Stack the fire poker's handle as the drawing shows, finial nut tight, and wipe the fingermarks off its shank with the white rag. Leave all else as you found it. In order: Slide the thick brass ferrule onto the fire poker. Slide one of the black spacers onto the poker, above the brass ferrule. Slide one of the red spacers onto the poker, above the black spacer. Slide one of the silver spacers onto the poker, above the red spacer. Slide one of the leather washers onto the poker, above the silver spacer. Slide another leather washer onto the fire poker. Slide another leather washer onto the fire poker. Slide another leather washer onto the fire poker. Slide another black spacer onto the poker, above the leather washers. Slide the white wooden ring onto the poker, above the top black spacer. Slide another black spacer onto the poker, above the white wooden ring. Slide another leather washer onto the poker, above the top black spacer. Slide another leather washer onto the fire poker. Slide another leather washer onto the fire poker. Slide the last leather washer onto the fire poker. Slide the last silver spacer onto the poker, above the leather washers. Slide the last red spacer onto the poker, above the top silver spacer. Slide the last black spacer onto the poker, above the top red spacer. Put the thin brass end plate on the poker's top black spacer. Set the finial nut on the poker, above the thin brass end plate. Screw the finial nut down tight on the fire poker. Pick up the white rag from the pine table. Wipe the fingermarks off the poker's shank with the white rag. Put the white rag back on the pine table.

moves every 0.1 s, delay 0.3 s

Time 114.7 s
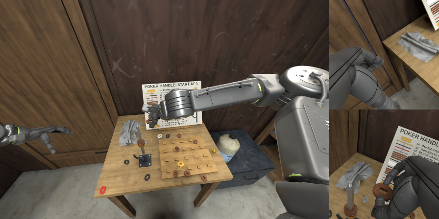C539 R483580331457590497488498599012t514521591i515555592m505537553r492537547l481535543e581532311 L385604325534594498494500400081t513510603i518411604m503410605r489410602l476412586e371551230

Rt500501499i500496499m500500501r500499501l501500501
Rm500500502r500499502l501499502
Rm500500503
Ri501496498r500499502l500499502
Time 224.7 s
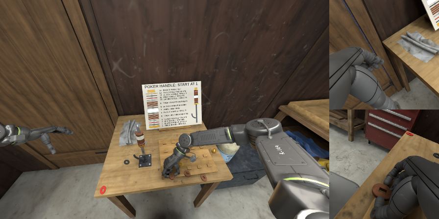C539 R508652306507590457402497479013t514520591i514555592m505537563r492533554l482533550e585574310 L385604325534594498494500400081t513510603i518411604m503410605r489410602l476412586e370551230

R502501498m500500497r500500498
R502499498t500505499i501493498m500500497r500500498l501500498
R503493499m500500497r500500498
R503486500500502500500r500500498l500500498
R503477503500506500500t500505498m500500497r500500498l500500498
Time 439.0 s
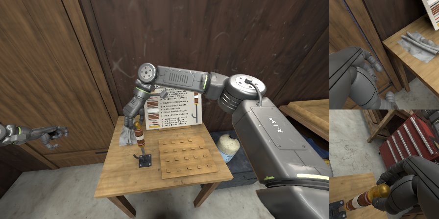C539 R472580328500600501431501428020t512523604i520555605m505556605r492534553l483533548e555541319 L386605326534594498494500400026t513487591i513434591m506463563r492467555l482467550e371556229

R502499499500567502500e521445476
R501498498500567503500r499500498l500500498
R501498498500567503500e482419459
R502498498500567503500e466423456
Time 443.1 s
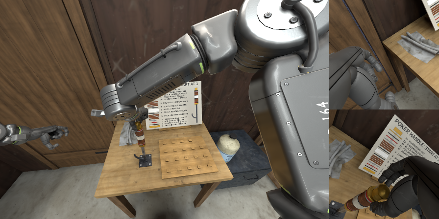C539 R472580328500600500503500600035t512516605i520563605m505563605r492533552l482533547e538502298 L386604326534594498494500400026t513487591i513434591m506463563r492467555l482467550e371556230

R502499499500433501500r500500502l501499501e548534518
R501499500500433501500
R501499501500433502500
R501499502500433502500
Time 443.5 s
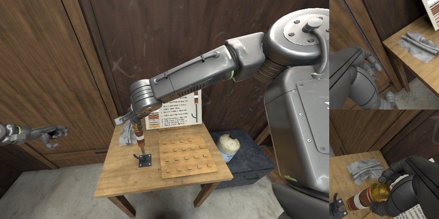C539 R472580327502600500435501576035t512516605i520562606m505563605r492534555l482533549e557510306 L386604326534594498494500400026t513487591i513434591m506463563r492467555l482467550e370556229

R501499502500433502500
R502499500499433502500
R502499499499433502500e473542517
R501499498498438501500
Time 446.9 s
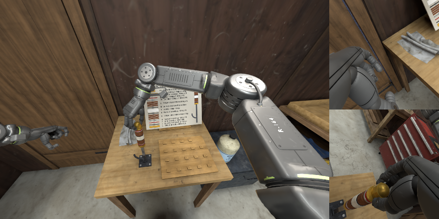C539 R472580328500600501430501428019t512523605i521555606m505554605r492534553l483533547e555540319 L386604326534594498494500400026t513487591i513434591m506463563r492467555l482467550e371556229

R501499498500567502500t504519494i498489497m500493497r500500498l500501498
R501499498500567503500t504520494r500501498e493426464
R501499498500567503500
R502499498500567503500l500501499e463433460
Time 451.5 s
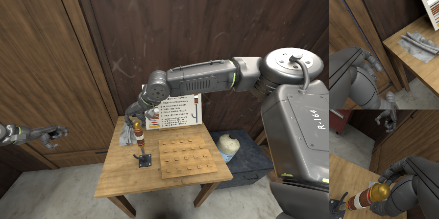C539 R472580328502600502401502513035t512516605i520563606m505562606r492534556l482533550e567524312 L386604326534594498494500400026t513487591i513434591m506463563r492467555l482467550e370556229

R500499498498446501500e463514507
R501499497498463501500
R501499498499479501500
hold
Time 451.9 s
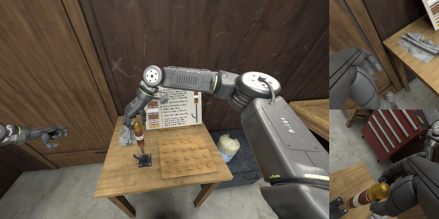C539 R472580328501600502416502446035t512516605i520563606m505563606r492534556l482533550e562539318 L386604326534594498494500400026t513487591i513434591m506463563r492467555l482467550e370556229

hold
hold
hold
hold
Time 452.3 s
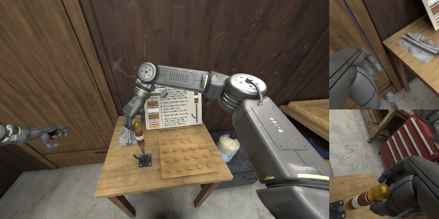C539 R472580328499600501432500426035t512516605i520563606m505562606r492534556l482533550e555540319 L386604326534594498494500400026t513487591i513434591m506463563r492467555l482467550e371556229

hold
hold
R502500499
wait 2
Rt500507500i500492500m500494500
hold
Ri500492499m500494499
Rt500506499i500492499m500494499
Rt500502499i500497499m500499499
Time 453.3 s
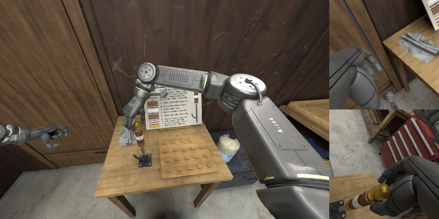C539 R472580328500600501432500426032t512517605i520561606m505561606r492534556l482533550e555540319 L386604326534594498494500400026t513487591i513434591m506463563r492467555l482467550e371556229

Rt501509498i499495499m500497499r500500499l500500499
Rt502517495i499493498m499494498r500500497l500500498
Rt502520494i498491497m499492497
R501499499500511500500i498490497l501500498
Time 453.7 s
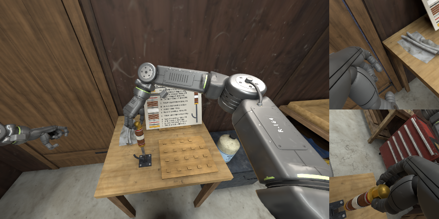C539 R472580328500600501432500426022t512521605i520554606m506556605r492534555l482533550e555540319 L386604326534594498494500400026t513487591i513434591m506463563r492467555l482467550e371556229

R501499499500530500500i498489497m500491497r500500498l501500498e521489496
R501499499500548500500r500500498
R502499499500559501500r500500498l500500498e536467486
R502499498500564502500
R502499498500565502500r499500498l500500498
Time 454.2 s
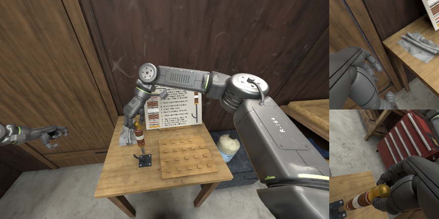C539 R472580328500600501425501434019t512523604i520554606m505556605r492534552l483533547e557540319 L386604326534594498494500400026t513487591i513434591m506463563r492467555l482467550e371556229

R501499498500565503500e497429467
R501499498500565503500t504519494m500492497r500500498l500501498
R502499498500565502500
R503499498500566502500
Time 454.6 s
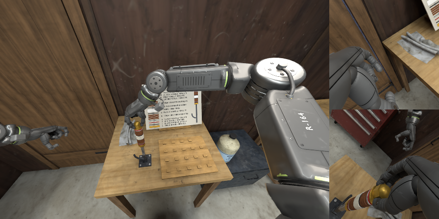C539 R472581328502600501400502495019t511523604i520553606m505555605r492534550l482533545e566527314 L386604326534594498494500400026t513487591i513434591m506463563r492467555l482467550e370556229

R503499500501566501500r500501499l500501499e455467475
R502499501502567501500e462495497
R502499501502567501500e461509507
R501499501502567501500
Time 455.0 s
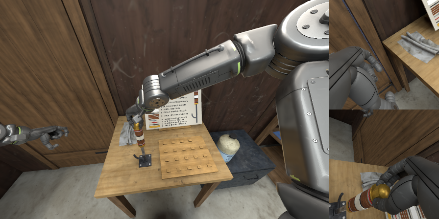C539 R472581327501600499422501562019t512523604i520553606m505555605r492534548l482534543e558504301 L386605326534594498494500400026t513487591i513434591m506463563r492467555l482467550e371556230

R501499499502563500500r499501499
R501499498501557500500e448499488
R501499497501544500500
R502499498501527500500
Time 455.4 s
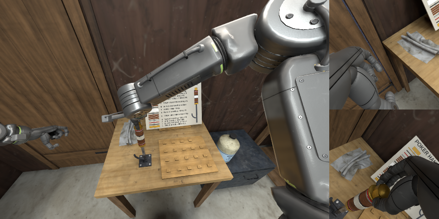C539 R472580328499600500483500599019t512523604i520554606m505555605r492535548l482535543e545503300 L386604326534594498494500400026t513487591i513434591m506463563r492467555l482467550e370556230

Rt509518494m499490496r500501500
hold
hold
hold
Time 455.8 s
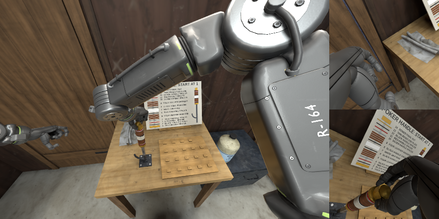C539 R472580328499600501535500594019t508523604i521553606m506557605r491536547l482535542e533502297 L386605326534594498494500400026t513487591i513434591m506463563r492467555l482467550e371556229

hold
Rt502509498i499496499m500495499
Rt500500501i500501500m500499500
Rt500499500m500501500
R502499499t501499500i500502500m500502500
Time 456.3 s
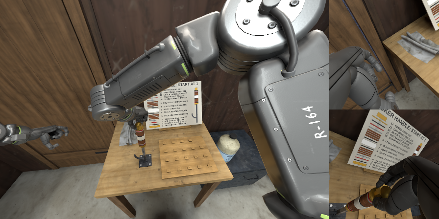C539 R472581328499600501539499592018t512523604i520551605m505557605r491536547l482535542e532503297 L386604326534594498494500400026t513487591i513434591m506463563r492467555l482467550e371556229

Rt501499500i500502500m500502500
Rt500498500i500503500m500503500
Rt500492500i500512500m500508500r500498502l500499503
Rt500488500i500516500m500512500r500499503
Rt501491500i500512500m500508500r500498505l500499505
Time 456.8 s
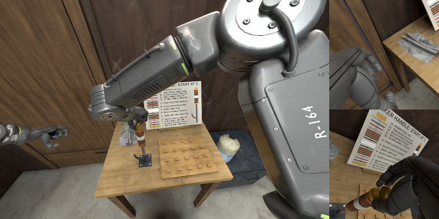C539 R472580328499600501539499592024t512520605i520554606m505559606r491536547l482535542e531502297 L386604326534594498494500400026t513487591i513434591m506463563r492467555l482467550e371556230

Rr500500504l500499503
Rr500500502
Rr500500502l501500501
Rl501500501
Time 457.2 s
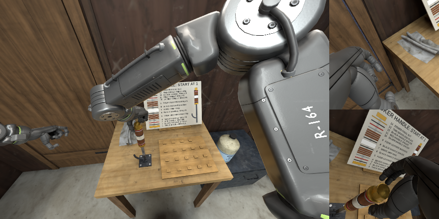C539 R472580328499600501539499592047t512510605i520569606m505570606r491534551l482534547e531502297 L386604326534594498494500400026t513487591i513434591m506463563r492467555l482467550e371556230

R501497499r500500502l501500501
R502494499l500500501
R502489499r500500501l500500501e501493494
R503485500499498503500l500500501e507491493
R504483501499494506500r500499501
R506486502498490511500
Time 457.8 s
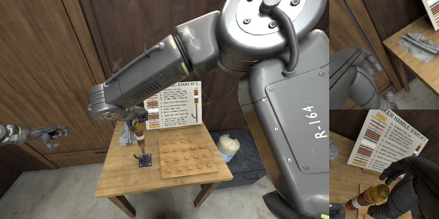C539 R472580328499600501539499592048t513509605i520569606m505570606r491534554l482533549e532502297 L386604326534594498494500400026t513487591i513434591m506463563r492467555l482467550e371556229

R508490503497485516500
R509495504496482521500
R510499505495479523500
R510500506495478524500
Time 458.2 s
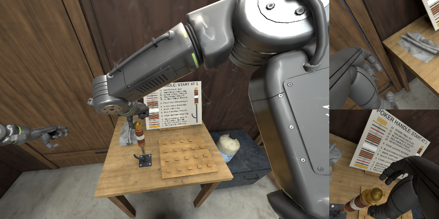C539 R473575328494600500534502594048t513509605i520569606m505570606r492534555l482533550e537499295 L386604326534594498494500400026t513487591i513434591m506463563r492467555l482467550e371556230

R510501506495478525500e562526516
R510501506495478525500e560531514
R510501506495478525500
R510502506495478525500
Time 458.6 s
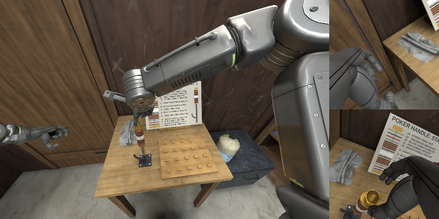C539 R474574330472596491511512599048t513509605i520569606m505570606r492533555l482533550e555502300 L386604326534594498494500400026t513487591i513434591m506463563r492467555l482467550e371556230

R509503506495478525500
R509503507495478525500
R509502507495478526500
R509502509496478526500
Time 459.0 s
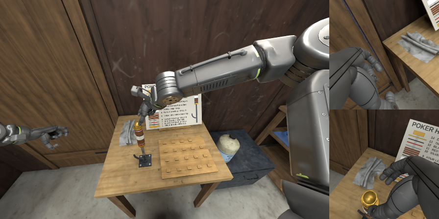C539 R476575331451584477483517597048t513509605i520569606m505570606r492533555l482533550e573513304 L386604326534594498494500400026t513487591i513434591m506463563r492467555l482467550e370556230

R509502509496479526500
R508503509496480525500
R508503508496481523500
R507502506496484520500
